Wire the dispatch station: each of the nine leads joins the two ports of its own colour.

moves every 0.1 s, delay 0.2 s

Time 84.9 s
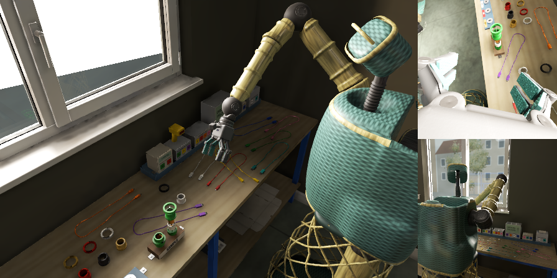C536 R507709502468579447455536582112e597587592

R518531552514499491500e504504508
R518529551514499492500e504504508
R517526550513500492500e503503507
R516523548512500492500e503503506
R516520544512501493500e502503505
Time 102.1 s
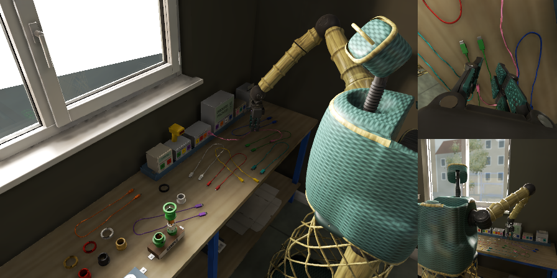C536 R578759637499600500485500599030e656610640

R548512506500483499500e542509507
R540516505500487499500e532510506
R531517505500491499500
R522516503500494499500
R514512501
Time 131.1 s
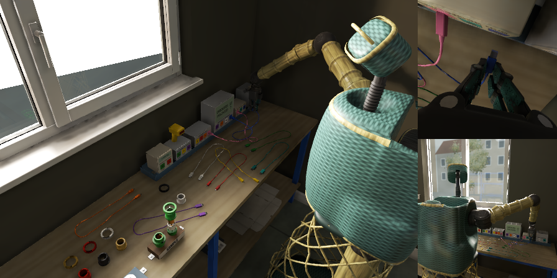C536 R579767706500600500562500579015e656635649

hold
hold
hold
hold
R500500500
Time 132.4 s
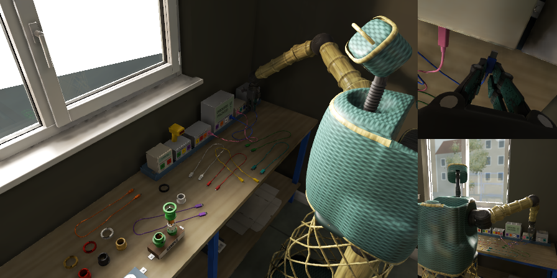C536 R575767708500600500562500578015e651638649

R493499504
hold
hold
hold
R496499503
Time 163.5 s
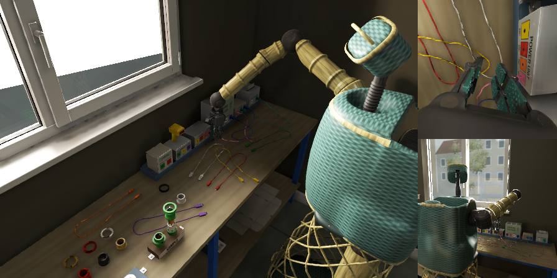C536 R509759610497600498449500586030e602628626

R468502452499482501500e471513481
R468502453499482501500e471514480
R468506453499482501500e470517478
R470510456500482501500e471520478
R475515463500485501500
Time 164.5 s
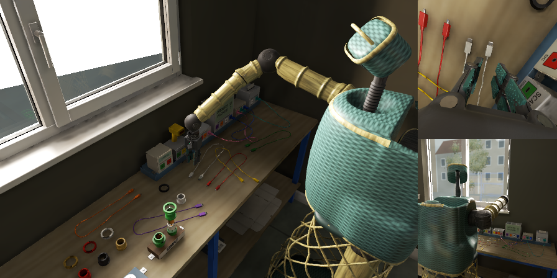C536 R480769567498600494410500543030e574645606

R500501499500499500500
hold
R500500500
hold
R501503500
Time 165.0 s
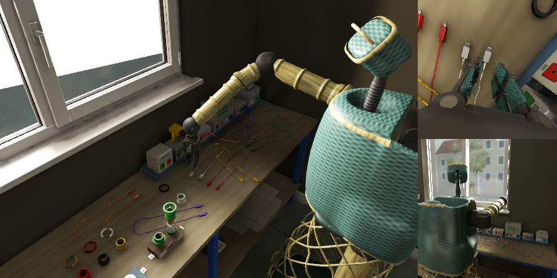C536 R479770566497600494409500540030e574646606

R503512500
R504521500500499500500e499516503
R504525500e499518503
R503524501
R501520500
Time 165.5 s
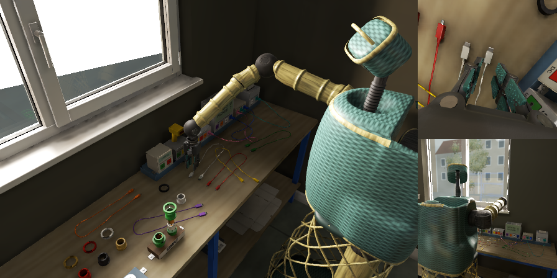C536 R480775566498600494408500540030e573650606

R501514499
R501509499
hold
R500502500
hold
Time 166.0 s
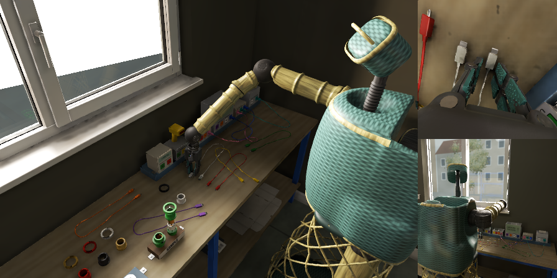C536 R480784566497600494408500540030e572655605

hold
hold
R500502501
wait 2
R500502501499500500490
R500502501499500500490
R500502500500500500471
hold
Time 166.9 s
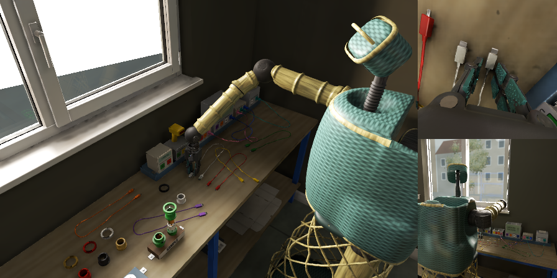C536 R480784566497600494408500540029e572655605

hold
R501502500499500500500
R501499500
R501491500
R501480502
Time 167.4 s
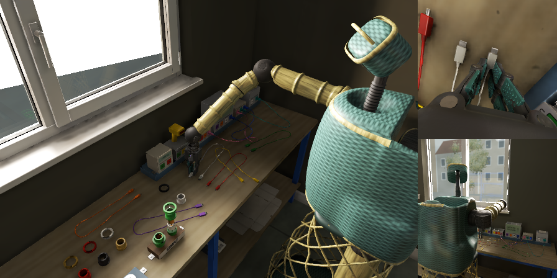C536 R480784566497600494408500540016e572655605

R504470506499502500500e512480510
R508463511499504501500e517476515
R512455516498505501500e524469519
R514448519498506500500e528465520
R515442521497506500500e533464521
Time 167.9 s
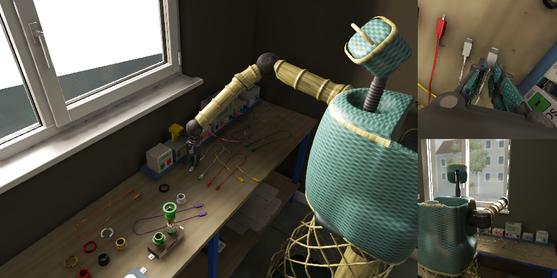C536 R482773569496600493409499542016e577647609

R516439522497507501500e536462520
R516438522497508501500e538464519
R515436521497509501500e537465515
R512435518497510501500e536466511
R510434513497512501500e533466506
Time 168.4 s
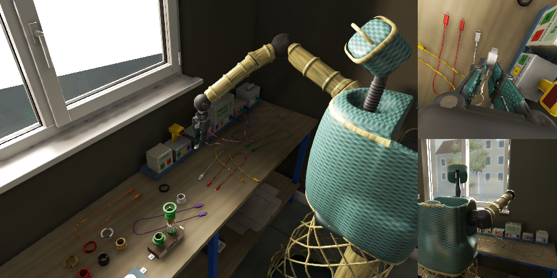C536 R492738581492599489416499555016e599623622

R507433509497515501500e530465502
R504432505498517502500e528464497
R500432500498519503500e524463491
R498432496497521503500e521462486
R495432492497523503500e517460481
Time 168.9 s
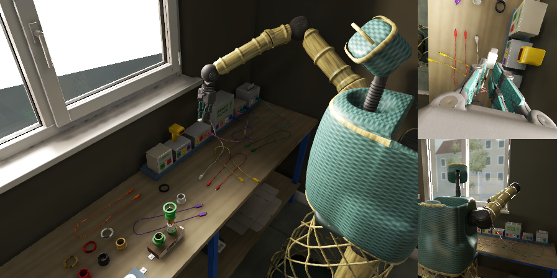C536 R496706586485598487431499573016e613607623

R493433489498524503500e514460475
R491434486499525504500e511459470
R490435485499526504500e509459465
R489435484499526504500e508460461
R489435485500526504500e507462457
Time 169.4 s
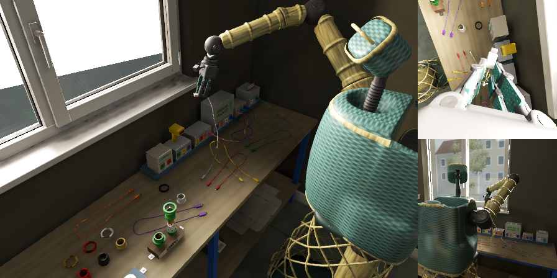C536 R493669582474596492469500595016e623585611

R490434485501526504500e505463454
R490434484501526504500e504466451
R490434484501526505500e501469448
R490438486502525504500e499474448
R491444487502523504500e496480452
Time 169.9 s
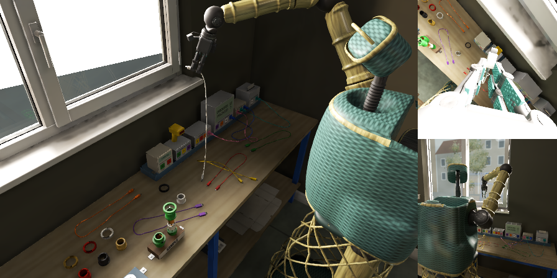C536 R488633574466594506518500598016e625565587

R493453489502520503500
R494461491502515502500
R495470493501511502500
R497480496501508502500
R499487498501505501500
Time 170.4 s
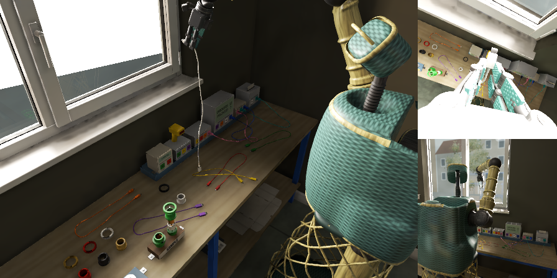C536 R483603566466591523556500583016e622554560

hold
R500499500500501500500
hold
hold
R500500500
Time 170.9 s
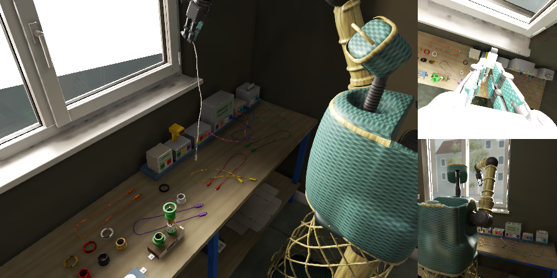C536 R483598565467591526562500579016e622554557

hold
hold
hold
hold
hold
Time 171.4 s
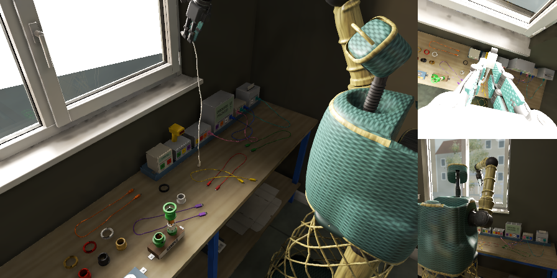C536 R483598566467591526562500578016e622554557

hold
hold
hold
hold
hold
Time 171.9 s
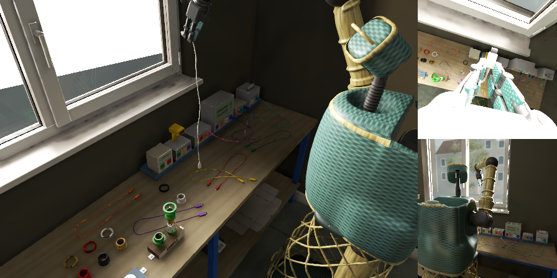C536 R483598566467591526562500578016e622554557

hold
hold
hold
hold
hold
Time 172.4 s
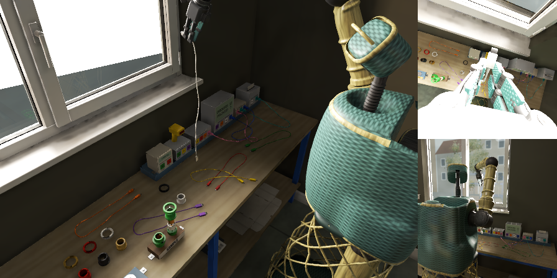C536 R483598566467591526562500578016e622554557

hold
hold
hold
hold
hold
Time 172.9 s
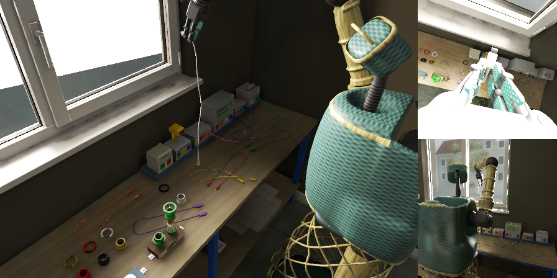C536 R483598566467591526562500578016e622554557

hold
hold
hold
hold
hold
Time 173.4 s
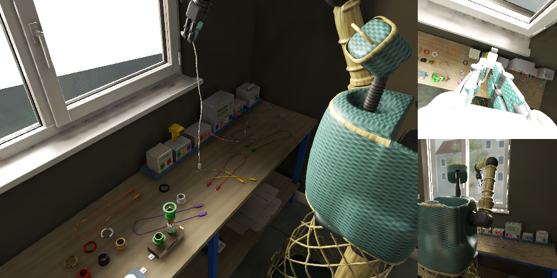C536 R483598566467591526562500578016e622554557

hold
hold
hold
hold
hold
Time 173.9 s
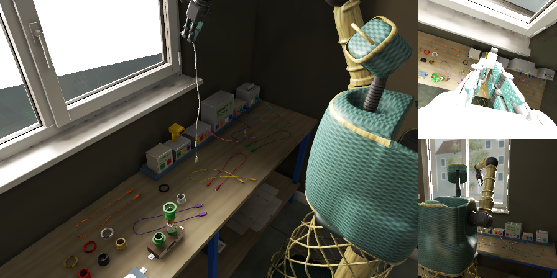C536 R483598566467591526562500578016e622554557

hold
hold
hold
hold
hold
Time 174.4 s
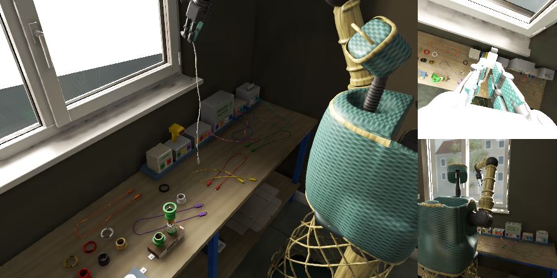C536 R483598566467591526562500578016e622554557

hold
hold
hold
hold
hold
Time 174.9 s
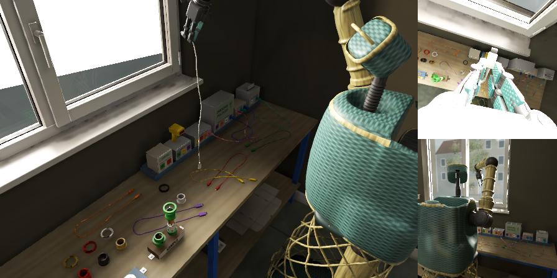C536 R483598566467591526562500578016e622554557

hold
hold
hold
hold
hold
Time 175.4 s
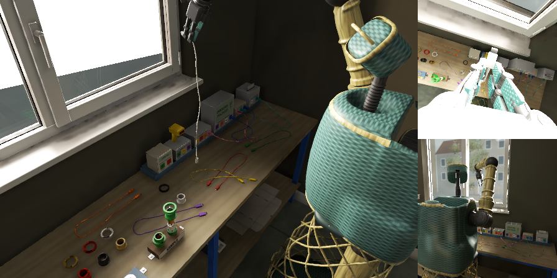C536 R483598566467591526562500578016e622554557

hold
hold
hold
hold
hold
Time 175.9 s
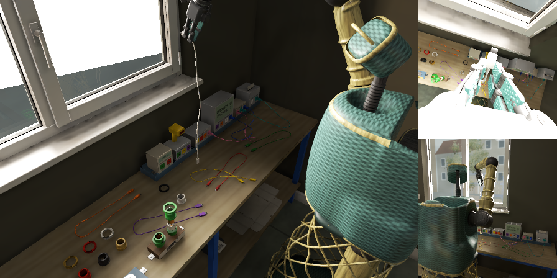C536 R483598566467591526562500578016e622554557

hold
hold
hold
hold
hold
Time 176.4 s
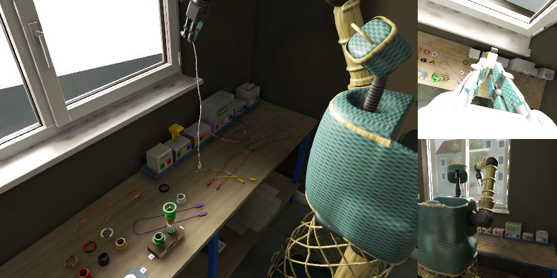C536 R483598566467591526562500578016e622554557

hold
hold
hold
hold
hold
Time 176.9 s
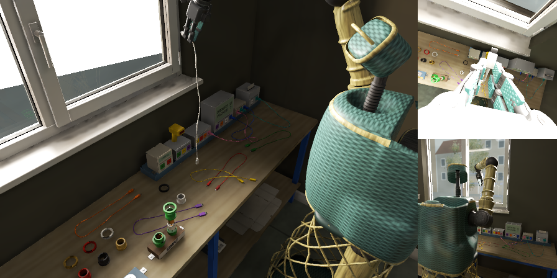C536 R483598566467591526562500578016e622554557

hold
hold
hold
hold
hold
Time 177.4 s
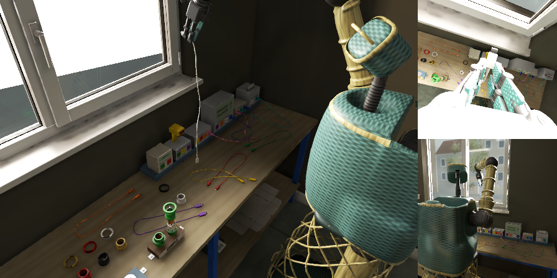C536 R483598566467591526562500578016e622554557

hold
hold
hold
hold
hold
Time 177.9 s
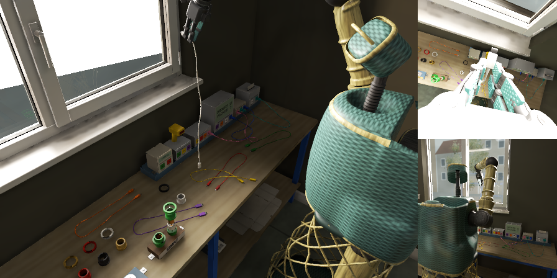C536 R483598566467591526562500578016e622554557

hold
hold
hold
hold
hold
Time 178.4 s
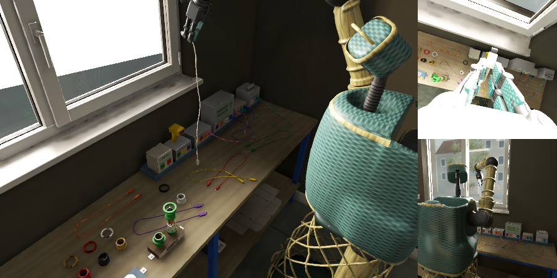C536 R483598566467591526562500578016e622554557

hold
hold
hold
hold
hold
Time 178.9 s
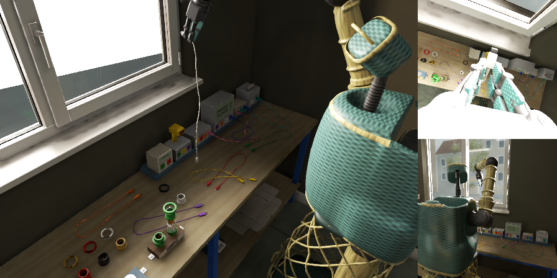C536 R483598566467591526562500578016e622554557

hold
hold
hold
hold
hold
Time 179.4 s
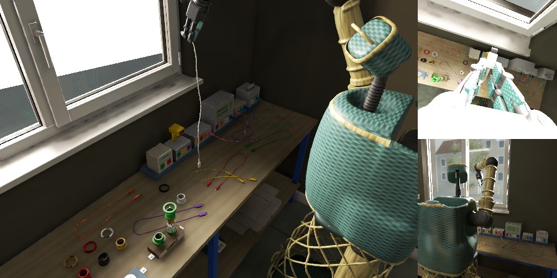C536 R483598566467591526562500578016e622554557

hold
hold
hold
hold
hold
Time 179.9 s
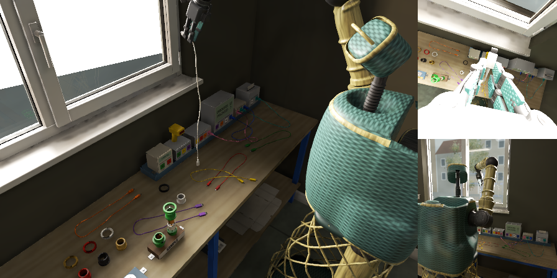C536 R483598566467591526562500578016e622554557

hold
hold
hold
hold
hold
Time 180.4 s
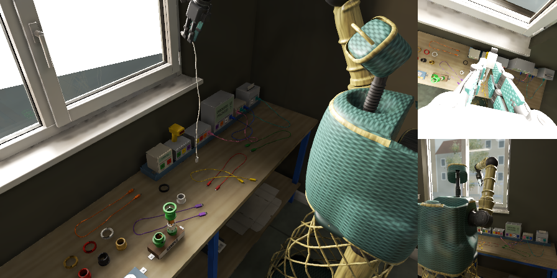C536 R483598566467591526562500578016e622554557

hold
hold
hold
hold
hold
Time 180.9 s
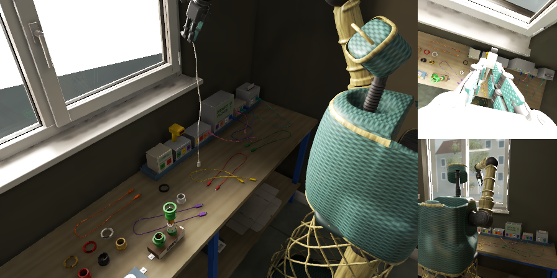C536 R483598566467591526562500578016e622554557

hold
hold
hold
R502499502500499500500
R505497504
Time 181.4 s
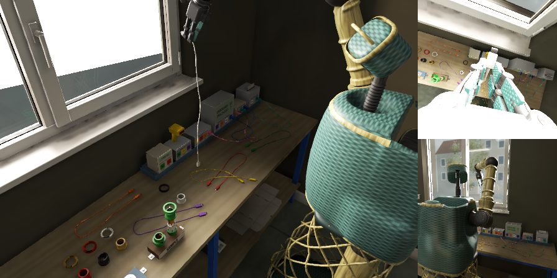C536 R483598566467591526562500578016e622554557

R510495507500498500500
R513494510500498500500e513498512
R517493512500497500500e516498516
R520492515499496499500
R524490519499496499500
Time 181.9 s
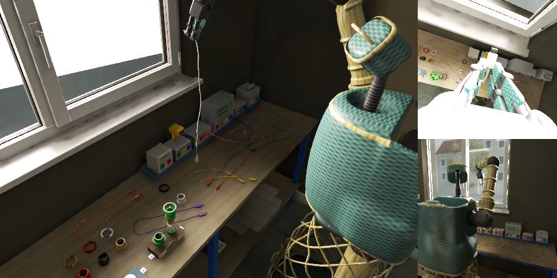C536 R486597569466591526560500580016e626553560

R528489521500495499500
R532489524500494499500
R536490527500494499500e536500527
R540490532499493499500e540503532
R543491535499492499500e543506532
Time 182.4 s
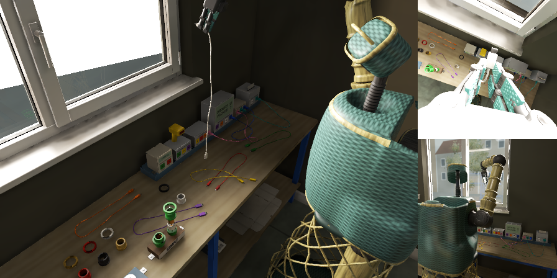C536 R500592579465591522552500585016e640551570

R548493538499491499500e547509533
R552495540500491499500e550512535
R556496543500490499500e553517536
R559499546500489498500e554522536
R562500549499488498500e554526536
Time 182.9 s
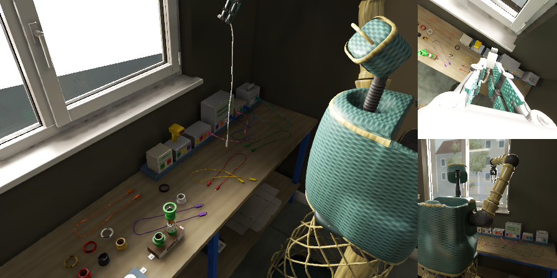C536 R528587601462591515537500593016e671557592

R564499551499488498500e553529534
R565499551500488498500e551532531
R564500550500488498500e547534528
R564500550500488498500e543535525
R564500551500489498500e540535521
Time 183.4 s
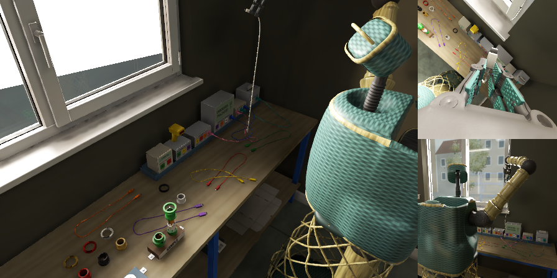C536 R563587628461592506515500599016e701574610

R564500551500489498500e535534519
R564499551500488498500e527544527
R564501550501488498500e521551531
R564506552501488497500e519544523
R564511552500488497500e520534513
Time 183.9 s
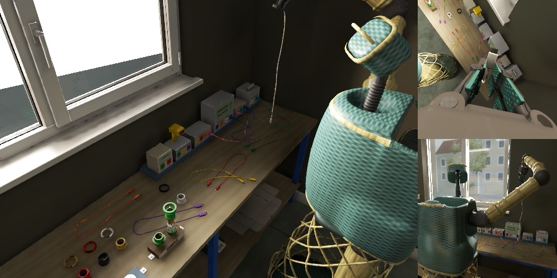C536 R595587653462593498494500600016e717592621

R563516549500489498500e520530509
R559526545501489498500e520532508
R550538541501489497500
R525555529501491496500
R498568514502493496500
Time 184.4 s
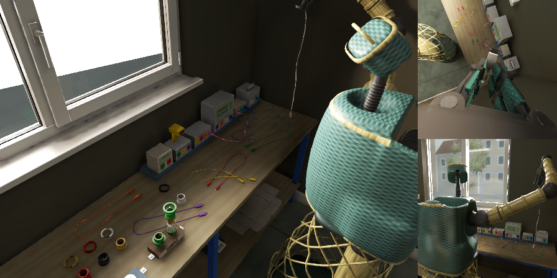C536 R633598682466593490471500596016e731617630

R472571496502496496500
R456565482502499496500e499519508
R449562475502501496500e493513509
R447562473502503497500e492510508
R448563474502505497500e491509508
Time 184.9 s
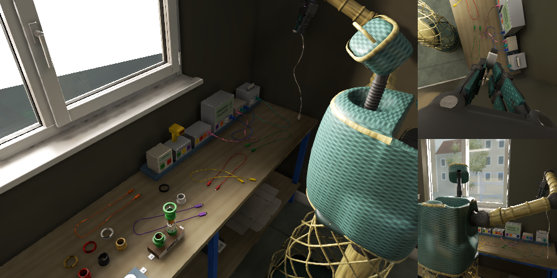C536 R626635686474596489463500593016e732628634

R451566475501508497500
R456569478501512498500
R460571481501514498500
R464573484501516498500
R467575487501518498500
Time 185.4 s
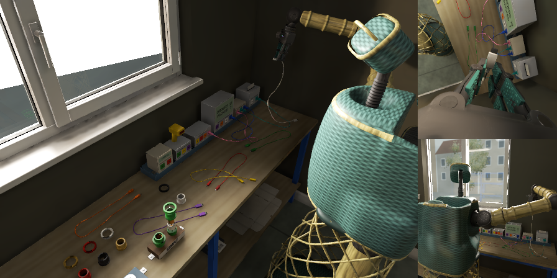C536 R603668676479598494474501597016e725628637

R470576489501519498500
R472576491500519498500e467504512
R473578492500519498500e459504513
R474579494500519499500e450503513
R471577492499519499500e443504512
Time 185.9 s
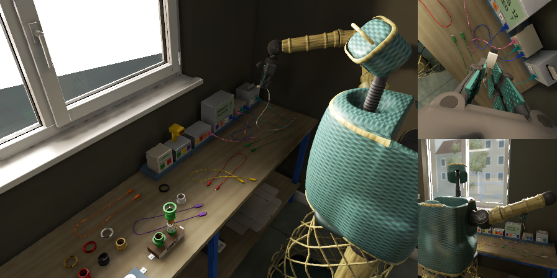C536 R584708667484599501506500600016e709626643

R469569488499517499500e441507510
R479542489501511499500e461505505
R491513494e487503502
hold
hold
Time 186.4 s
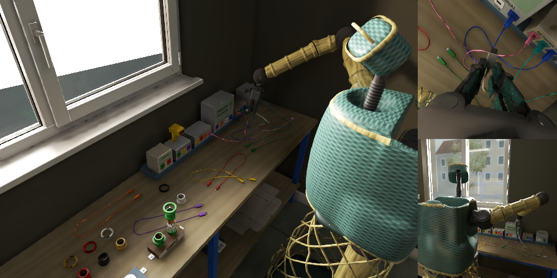C536 R570745662489599505535500594016e681628648

hold
hold
R496499499
R497498498500500500500
R498499499
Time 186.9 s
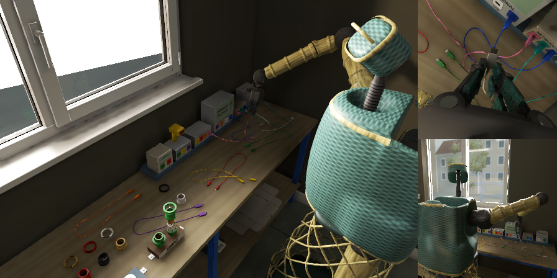C536 R570745663488599504535500594016e681629649

hold
hold
hold
hold
R486524494500508499500
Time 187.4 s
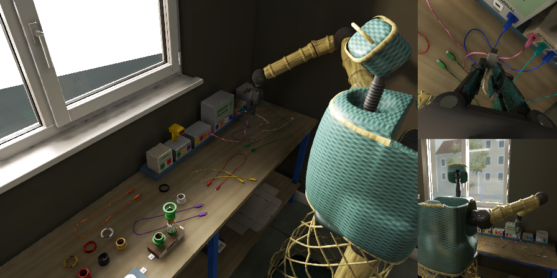C536 R570745663488599504535500594016e681629649

R473549490500515498500e446511503
R465553490500517498500e440516502
R464539493500516500500e448515499
R468522499500512501500e458513498
R472512506500508501500e469512498
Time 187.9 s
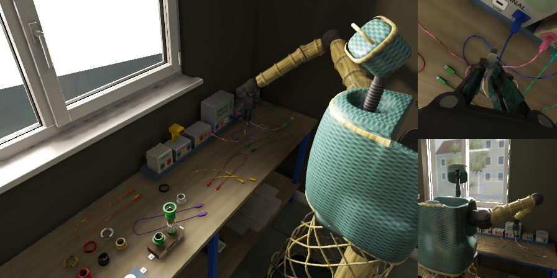C536 R560761660492599506551499586016e663633650

R478505510e480510499
R485503509
R491500506
R496498504
R498499501
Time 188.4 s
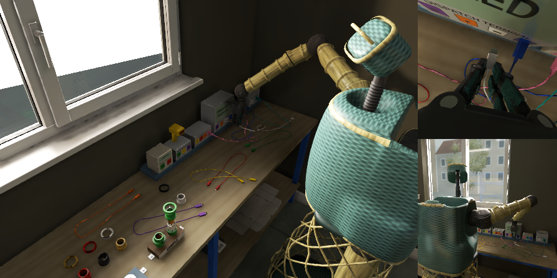C536 R546768663492599506562500579016e647639649

hold
hold
hold
hold
hold
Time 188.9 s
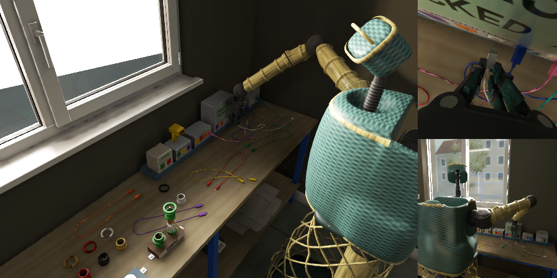C536 R545768664491599506561500579016e646639649

R500499499
R501499498
R502499498
hold
hold
R499499500
